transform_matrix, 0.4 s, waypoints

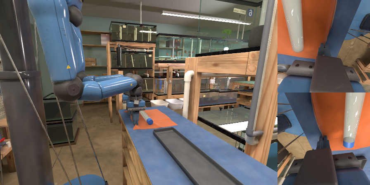R 391 -56 13, 0 0 -100, 100 -4 0, 2. L 396 104 13, 0 0 -100, -100 4 0, 2. Base. Camera 209 -726 314, 28 94 -19, 96 -28 0
right matrix: 0.036 0.999 0.001 0.391 0.999 -0.036 -0.001 -0.056 -0.001 0.001 -1.000 0.013; gripper: 0.002
left matrix: -0.035 -0.999 0.004 0.396 -0.999 0.035 0.001 0.104 -0.001 -0.004 -1.000 0.013; gripper: 0.002
base: 0.000 0.000 0.000

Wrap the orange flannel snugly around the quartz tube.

right matrix: 0.036 0.999 0.015 0.399 0.999 -0.036 0.000 -0.056 0.001 0.015 -1.000 0.028; gripper: 0.000
left matrix: -0.036 -0.999 0.013 0.403 -0.999 0.036 0.000 0.104 0.000 -0.013 -1.000 0.027; gripper: 0.000
